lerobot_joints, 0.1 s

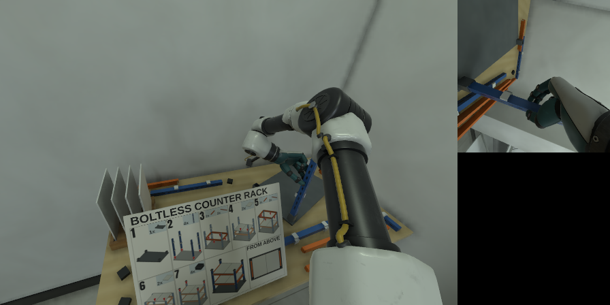R joints -44 129 66 -92 100 -121, 281 -621 214, -88 2 -47, -2 -100 1, 15, tips 15 31 124, 24 60 125, 6 61 125, -10 40 64, -20 36 58. Torso joints 254. Base. Head -42 28. Camera 116 -67 632, 59 -59 -54, -67 -74 7
{"j1.pos": -44.2, "j2.pos": 128.7, "j3.pos": 65.7, "j4.pos": -92.2, "j5.pos": 99.9, "j6.pos": -120.6, "grip.pos": 15, "thumb_x.pos": 14.7, "thumb_y.pos": 30.9, "thumb_z.pos": 123.8, "index_x.pos": 23.8, "index_y.pos": 60.4, "index_z.pos": 125.3, "middle_x.pos": 5.7, "middle_y.pos": 60.7, "middle_z.pos": 124.9, "ring_x.pos": -10.0, "ring_y.pos": 39.8, "ring_z.pos": 63.5, "little_x.pos": -19.8, "little_y.pos": 36.0, "little_z.pos": 58.4, "t1.pos": 254.1, "forward.pos": 0.0, "left.pos": 0.0, "turn_left.pos": 0.0, "pan.pos": -42.4, "tilt.pos": 27.9}

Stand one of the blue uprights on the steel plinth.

{"j1.pos": -47.9, "j2.pos": 129.4, "j3.pos": 64.6, "j4.pos": -90.2, "j5.pos": 97.5, "j6.pos": -119.3, "grip.pos": 0, "thumb_x.pos": 17.0, "thumb_y.pos": 51.8, "thumb_z.pos": 116.5, "index_x.pos": 22.0, "index_y.pos": 49.5, "index_z.pos": 121.5, "middle_x.pos": 5.4, "middle_y.pos": 51.8, "middle_z.pos": 120.9, "ring_x.pos": -10.1, "ring_y.pos": 39.9, "ring_z.pos": 63.2, "little_x.pos": -19.1, "little_y.pos": 36.0, "little_z.pos": 58.6, "t1.pos": 254.1, "forward.pos": 0.0, "left.pos": 0.0, "turn_left.pos": 0.0, "pan.pos": -42.4, "tilt.pos": 27.9}
